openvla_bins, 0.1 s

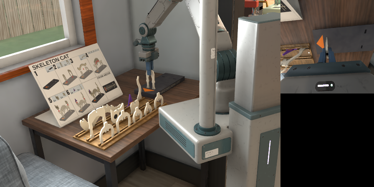R 51 -109 1686, 7 92 38, 61 -34 72, 8. Base. Camera 1430, -7 -92 -39

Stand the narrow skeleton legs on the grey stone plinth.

128 128 128 128 128 128 41 128 128 128
